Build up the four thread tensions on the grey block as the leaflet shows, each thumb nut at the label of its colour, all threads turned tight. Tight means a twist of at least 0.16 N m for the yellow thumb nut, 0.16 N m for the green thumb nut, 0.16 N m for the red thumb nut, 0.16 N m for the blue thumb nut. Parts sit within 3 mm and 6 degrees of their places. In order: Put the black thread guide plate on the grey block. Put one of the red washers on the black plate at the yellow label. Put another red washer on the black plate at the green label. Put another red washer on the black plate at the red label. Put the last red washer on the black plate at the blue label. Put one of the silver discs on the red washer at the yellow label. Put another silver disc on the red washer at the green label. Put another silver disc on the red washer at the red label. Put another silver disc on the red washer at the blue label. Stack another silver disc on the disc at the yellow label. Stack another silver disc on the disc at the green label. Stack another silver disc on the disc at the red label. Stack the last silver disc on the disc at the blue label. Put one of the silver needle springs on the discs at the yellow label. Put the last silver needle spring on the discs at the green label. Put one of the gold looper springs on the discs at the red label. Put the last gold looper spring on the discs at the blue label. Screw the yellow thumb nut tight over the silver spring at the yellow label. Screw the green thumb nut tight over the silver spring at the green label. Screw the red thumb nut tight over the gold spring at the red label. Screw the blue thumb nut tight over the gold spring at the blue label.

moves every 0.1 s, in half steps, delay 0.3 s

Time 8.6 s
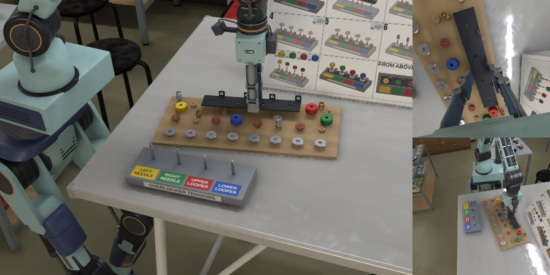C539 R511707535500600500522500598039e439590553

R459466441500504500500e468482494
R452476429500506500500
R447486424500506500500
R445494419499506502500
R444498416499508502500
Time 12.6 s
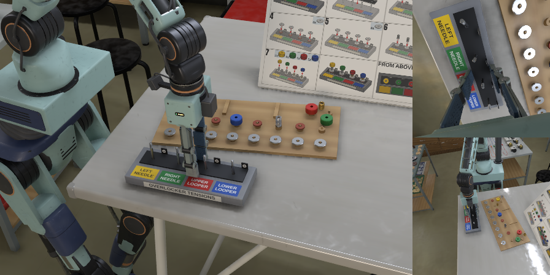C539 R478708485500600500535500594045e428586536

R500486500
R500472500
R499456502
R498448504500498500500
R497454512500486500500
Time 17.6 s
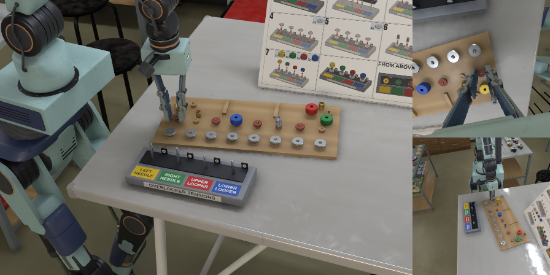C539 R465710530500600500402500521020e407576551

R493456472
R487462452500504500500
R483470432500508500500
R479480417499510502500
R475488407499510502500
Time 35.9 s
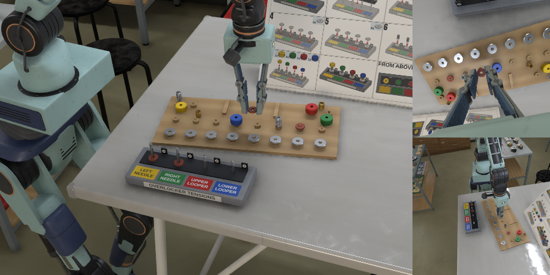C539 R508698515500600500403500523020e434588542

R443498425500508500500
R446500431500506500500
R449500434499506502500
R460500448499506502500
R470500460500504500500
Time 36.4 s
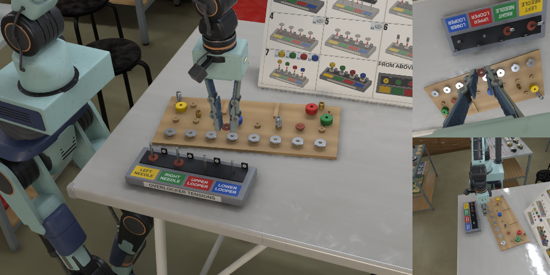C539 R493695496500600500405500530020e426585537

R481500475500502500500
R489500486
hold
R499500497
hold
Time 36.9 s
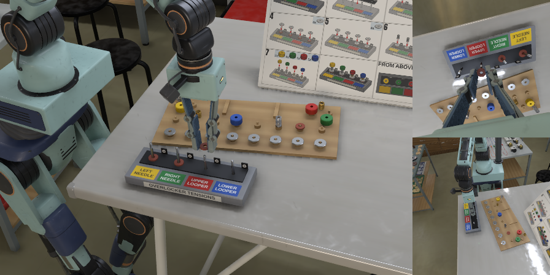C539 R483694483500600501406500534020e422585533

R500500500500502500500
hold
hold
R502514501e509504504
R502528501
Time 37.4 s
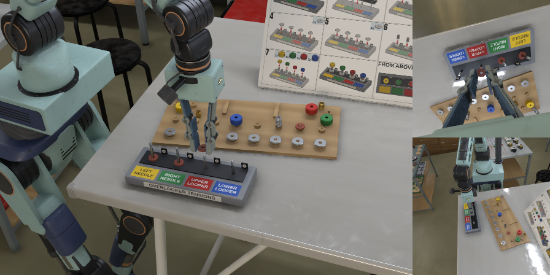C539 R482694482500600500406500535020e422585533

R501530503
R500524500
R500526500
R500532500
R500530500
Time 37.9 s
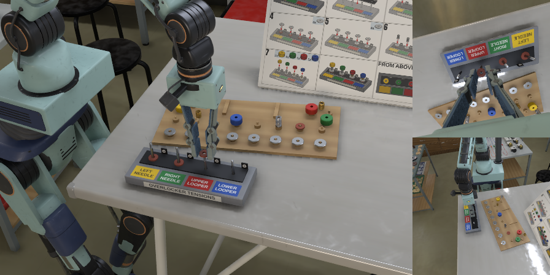C539 R483699482500600500406500535020e425586533

R500524500
R500514500
R500508500
hold
hold
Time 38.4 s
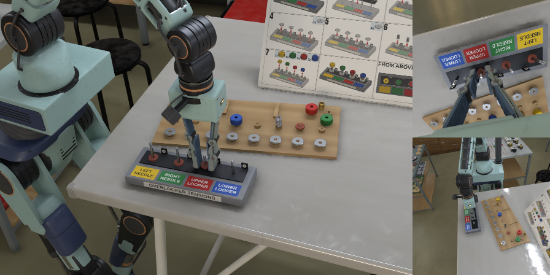C539 R483706482500600500406500535020e427588531

hold
R500500500500500500510
R500500500500500500507
hold
hold
R500494500
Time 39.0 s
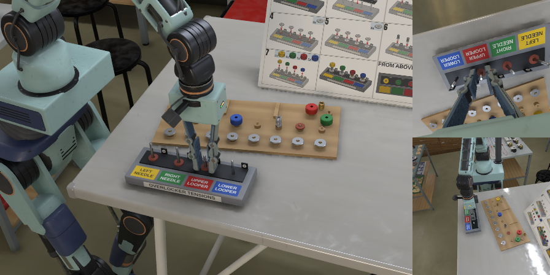C539 R483707482500600500406500535020e428588530

R500480500
R500464500500500500508
R500452500
R505454503
R515460509500498500500
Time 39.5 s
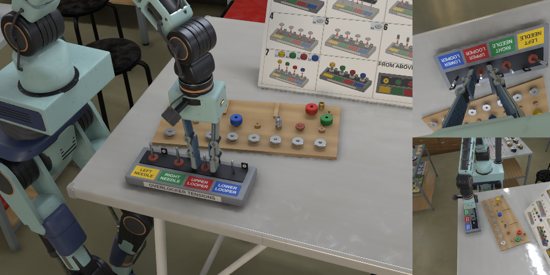C539 R483706482500600500406500535027e427588531

R534474522500496500500
R553488533500496500500
R569496541500494500500
R577500547500494500500
R584502552500494500500
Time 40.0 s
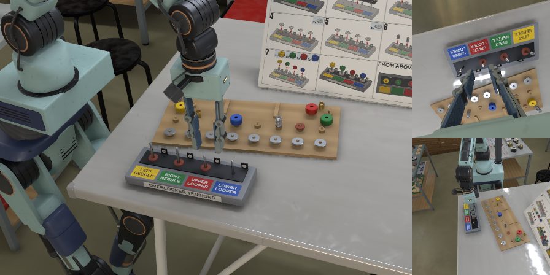C539 R486695485500600500406500534035e424585534

R586506553500494500500
R586512553500494500500
R586518553500494500500
R584522552501494498500
R580524551501494498500
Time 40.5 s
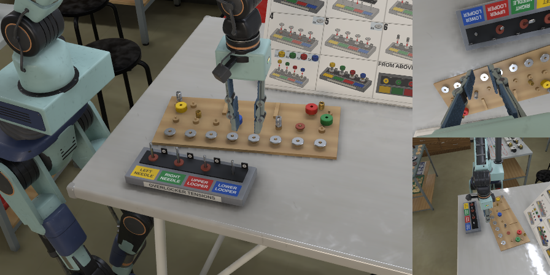C539 R508695498500600500404500528035e436591535

R566522542499494497500e547538518
R553518533
R536512523501498498500
R521508512501498498500
R509504504
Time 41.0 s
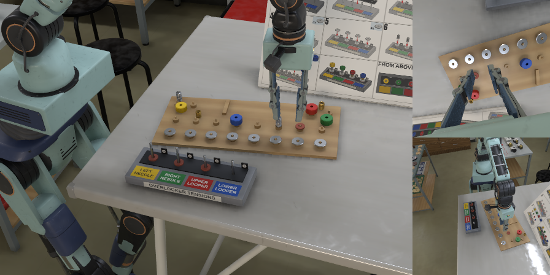C539 R529700512499600500403499523035e451603538

hold
hold
hold
R502514501
R502528501
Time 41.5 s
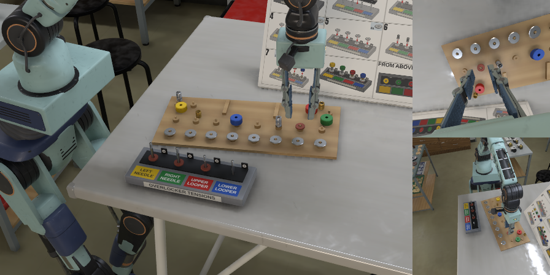C539 R535702515500600500402500522035e454606539

R502536501
R500530500
R500522500
R500514500
R500508500
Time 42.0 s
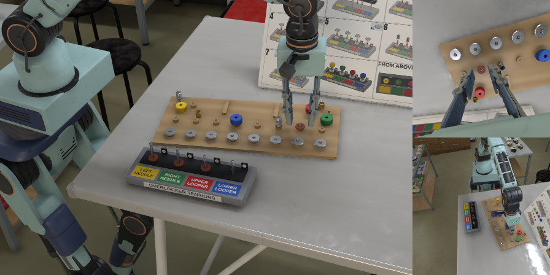C539 R535708515500600500402500522035e455608539

hold
hold
R500500500500500500480
hold
hold
hold
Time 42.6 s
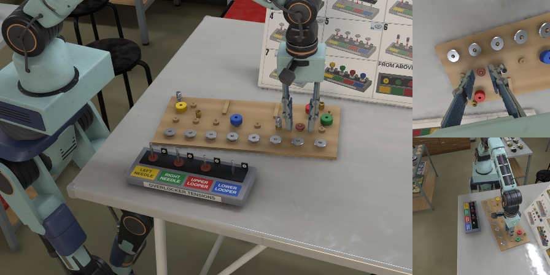C539 R535711515500600500402500522035e456609539

hold
hold
R500500500500500500493
R500500500500500500504
hold
hold
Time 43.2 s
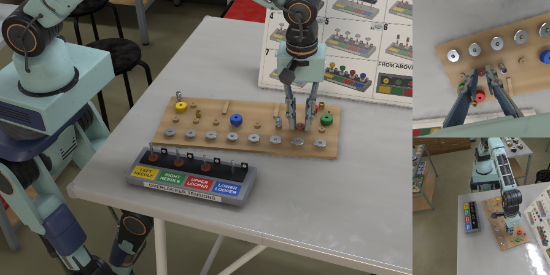C539 R535711515500600500402500522020e456609539

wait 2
R500490500
R500478500
R500468500
R498464499
R489460490
R479458479499502502500
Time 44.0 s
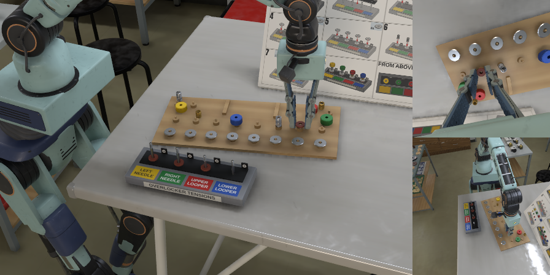C539 R535709515500600500402500522020e456608539

R461460460500504500500
R446470446500506500500
R433480436502508501500
R426488428501508503500
R423494424499508502500
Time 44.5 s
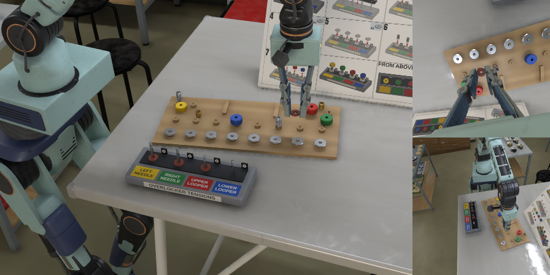C539 R531698510500600500403500523020e450602538

R425498425499508502500
R429500429500508500500
R434500434500508500500
R446500446
R459500461499504502500e487494494
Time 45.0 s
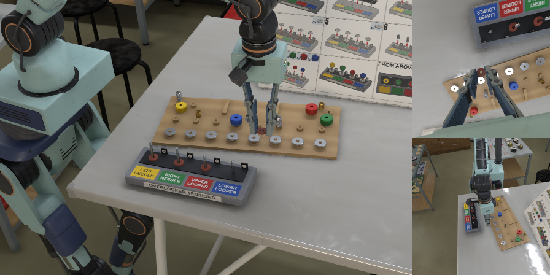C539 R511695491500600500405500530020e439594532

R473500477e496496500
R488500488
R494500493
hold
hold
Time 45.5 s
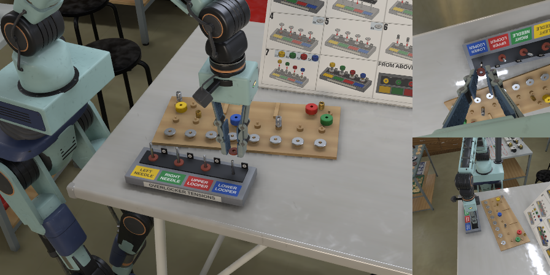C539 R498695479500600500406500535020e433592528

hold
R500514500
R500528500
R500530500
R500524500
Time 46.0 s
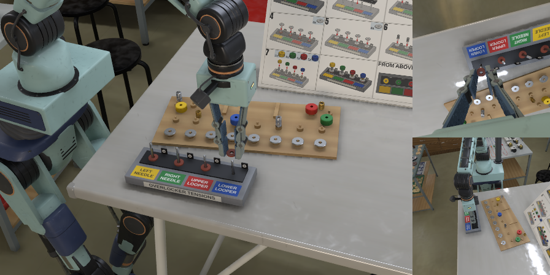C539 R497695477500600500406500535020e433592528

R500526500
R500532500
R500530500
R500526500
R500516500
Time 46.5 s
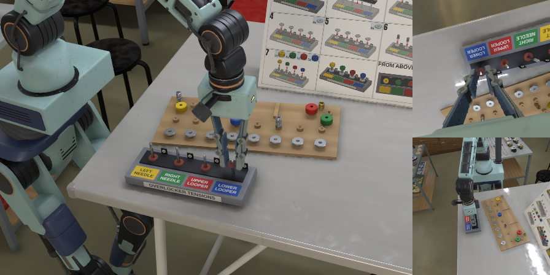C539 R497703477500600500406500535020e435594527

R500508500
hold
hold
hold
R500500500500502500510
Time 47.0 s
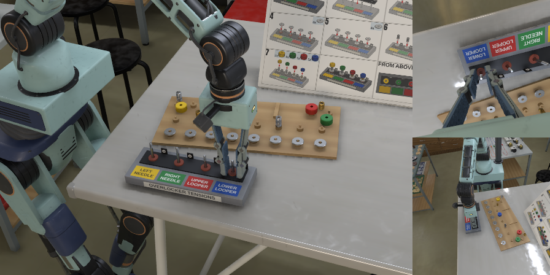C539 R497707477500600500406500535020e436595526

R500500500500502500507
hold
hold
R500494500
R500480500
R500466500500500500508
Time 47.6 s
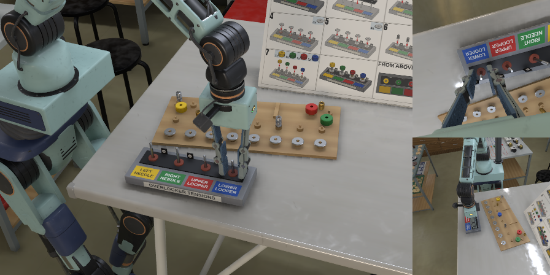C539 R497708477500600500407500536027e436595526

R498454499
R496452505500498500500
R486458516
R474472532500496500500
R459486549500494500500
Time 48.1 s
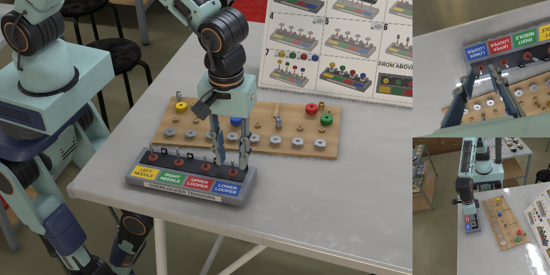C539 R497699477500600500406500535035e434593527

R445496565500494500500
R437504574500494500500
R432510579502492501500
R431518581502492501500
R434522580502492501500
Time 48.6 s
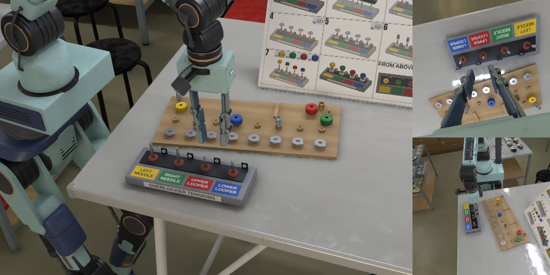C539 R486694490501600499405501531035e424585535

R436524576501492503500
R446522563501494503500
R457520550502496501500
R471512533502498501500
R484508519
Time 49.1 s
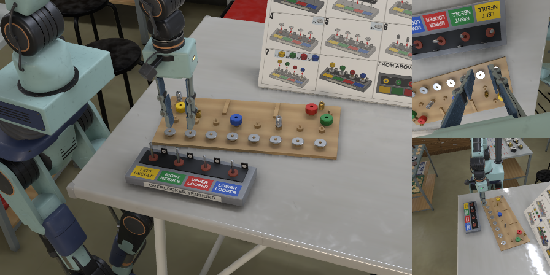C539 R468700511501600499403501524035e408577546

R493504510501498503500
hold
R497500501500500500500
hold
R500500500
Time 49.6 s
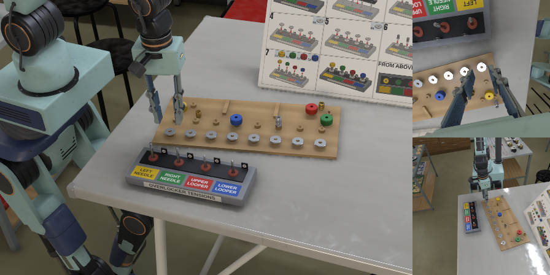C539 R462702518500600500402500522035e403575550

hold
hold
R500514500
R499528497
R499534497
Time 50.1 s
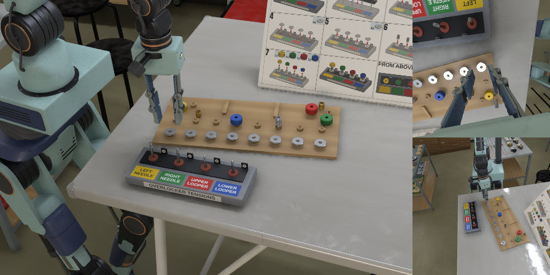C539 R462702518500600500402500522035e403575550

R501528498
R500520500
R500514500
hold
R500504500
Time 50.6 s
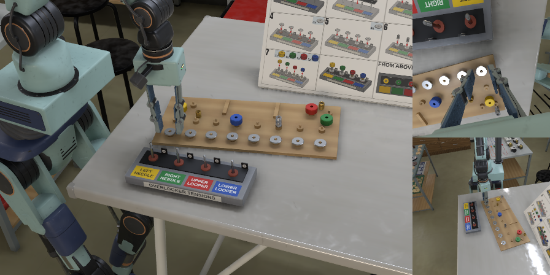C539 R462709518500600500402500522035e407576548

hold
R500500500500500500486
hold
hold
hold
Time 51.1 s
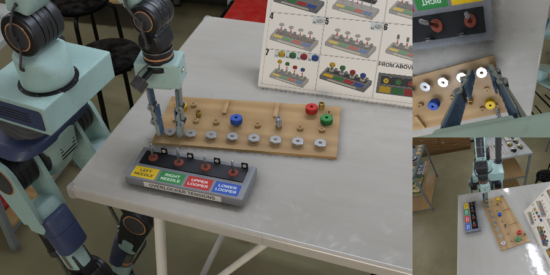C539 R462711518500600500402500522035e409577547

hold
R500500500500500500493
R500500500500500500504
hold
hold
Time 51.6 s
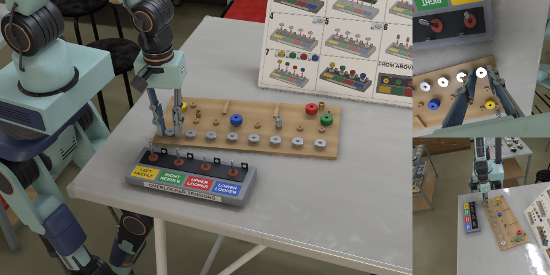C539 R462711518500600500402500522026e409577547

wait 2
R500490500
R500480500
R500470500
R498464499
R496458489
R494456475500504500500
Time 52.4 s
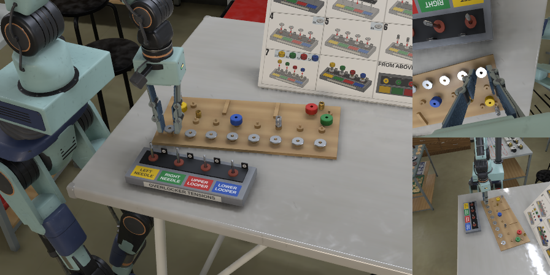C539 R462708518500600500402500522026e407576548

R485462456502508501500
R480470438502510501500
R479482426500512500500
R477490425497512501500
R480496438497510501500
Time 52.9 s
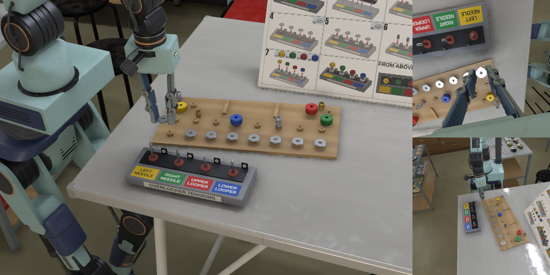C539 R460697511500600500403500526026e401575550

R486498454500506500500
R492500470500504500500
R496500485
R498500495
hold
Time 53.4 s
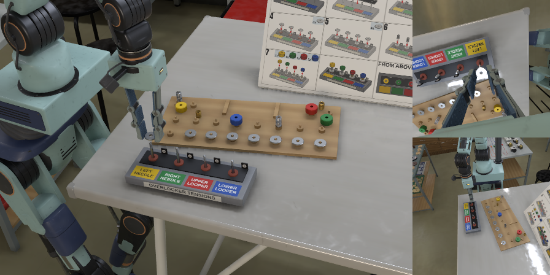C539 R455695494500600501406500534026e403576546

hold
R500500500
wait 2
R500506500
R500512500
R500516500
R500520500
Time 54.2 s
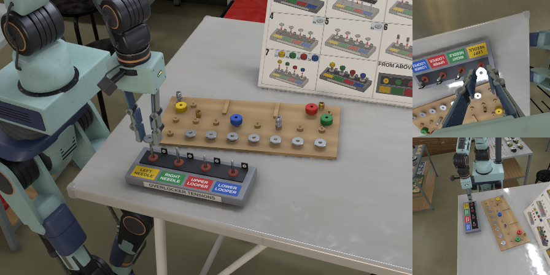C539 R454695493500600500406500534026e403576545

R500530500
R500536500
R500534500
R500526500
R500518500
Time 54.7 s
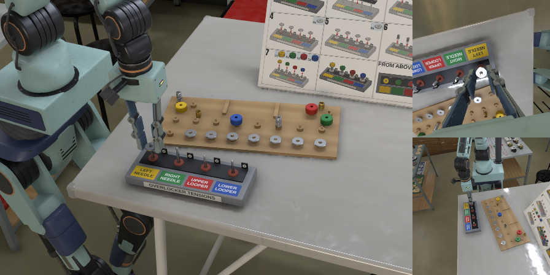C539 R454700493500600500406500534026e406577543

R500510500
hold
hold
hold
R500500500500502500510
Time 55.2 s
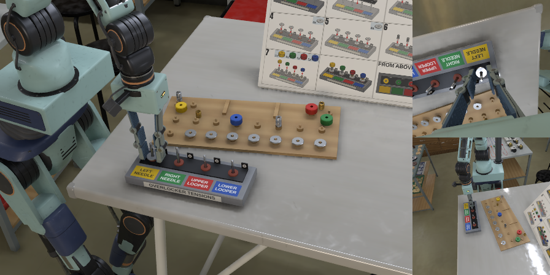C539 R454707493500600500406500534026e409578540

R500500500500502500509
hold
hold
R500494500
R500482500
R500466500
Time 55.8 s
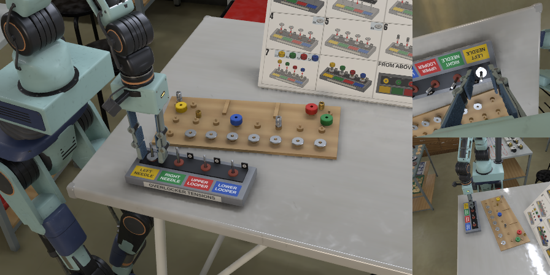C539 R454707493500600500406500535035e409578540

R500454500
R506456507500498500500
R513462515500496500500
R528478531500494500500
R542496548500492500500
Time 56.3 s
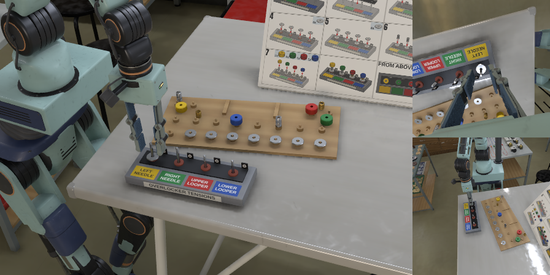C539 R454700493500600500406500535035e405577543

R554512560499490502500
R559526567502488501500
R554530560502490501500
R543526549500492500500
R530518536501494498500
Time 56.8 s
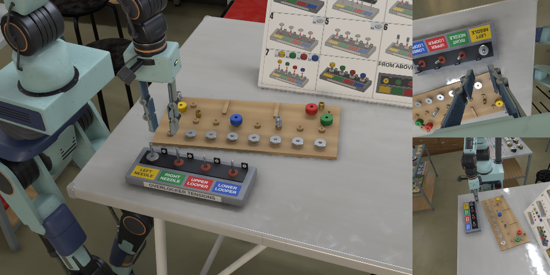C539 R463696503500600499404500529035e405576547

R515510520
R507506508501498498500
hold
R502500501
hold
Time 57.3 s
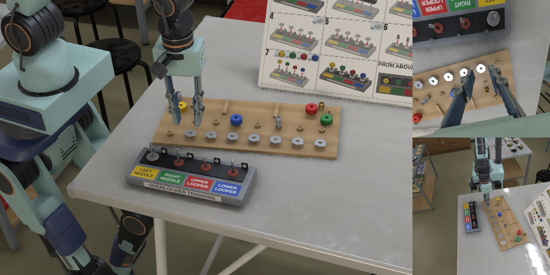C539 R473702515500600500403500522035e411578546

hold
R499514502
R499530502
R500534500
R500530500e521506499
R500520500
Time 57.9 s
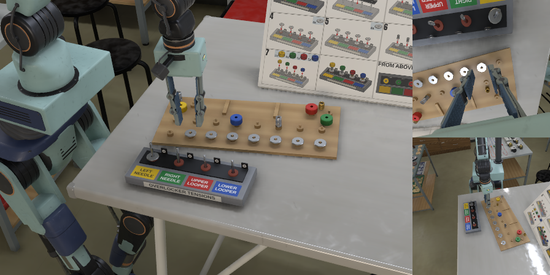C539 R474703515500600500402500522035e412578546

R500514500
hold
R498502499
R500500500500500500486
hold
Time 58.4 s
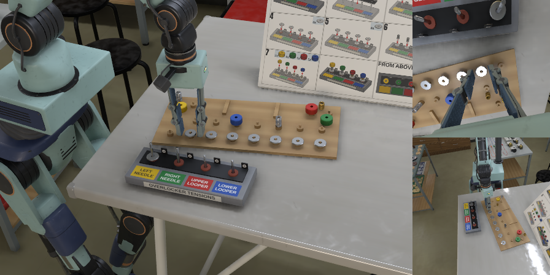C539 R474710515500600500402500522035e417580544

hold
hold
hold
hold
R500500500500500500493
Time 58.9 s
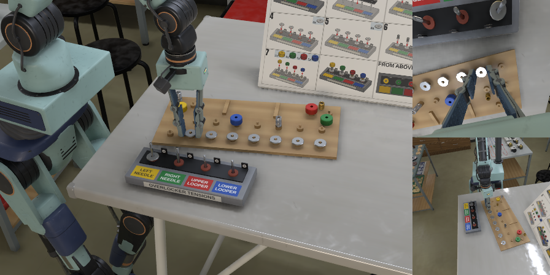C539 R474711515500600500402500522026e417580544

R500500500500500500504
hold
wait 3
R500490500
R500480500
R500470500
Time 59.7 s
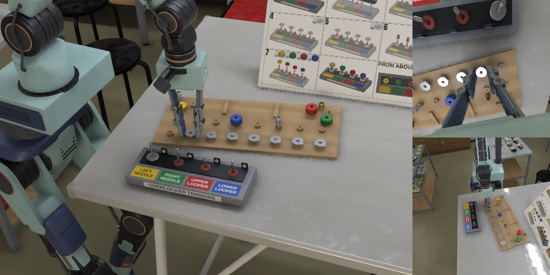C539 R474711515500600500402500522026e417580544

R498464499
R497458488500502500500
R495458473500504500500
R492462450500506500500
R487470432499510502500
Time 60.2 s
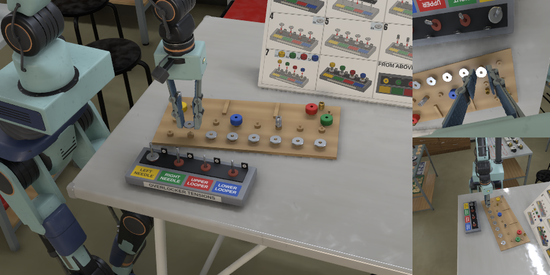C539 R474703515500600500402500522026e413578546

R485480418499512502500
R483488417500512500500
R486496431500510500500
R491498449498506499500
R495500469498504499500
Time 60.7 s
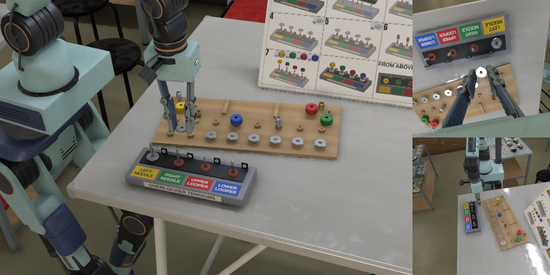C539 R471695498500600500405500530026e411578544

R497500483
R499500493
hold
hold
hold
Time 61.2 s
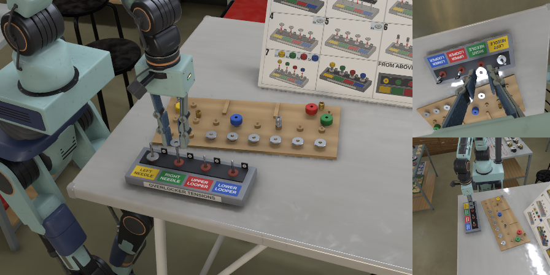C539 R469695488500600500406500534026e413579539

hold
R500508500
R500514500
R500518500
R500520500
R500530500
R500536500
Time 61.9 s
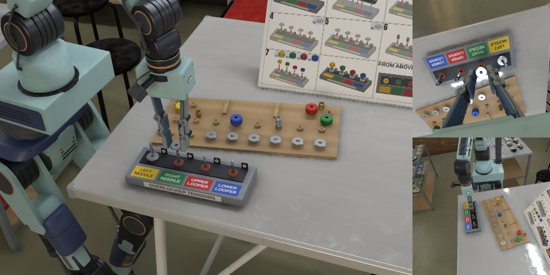C539 R469697488500600500406500534026e413580539

R500534500
R500526500
R500518500
R500510500
R500504500
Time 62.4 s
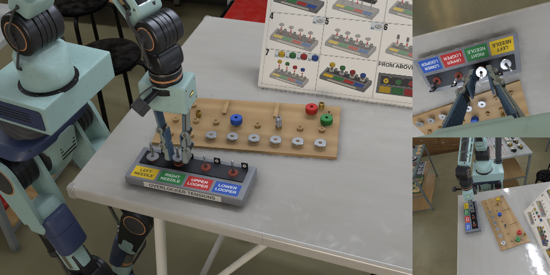C539 R469705488500600500406500534026e417581536

hold
hold
R500500500500502500510
R500500500500502500509
hold
hold
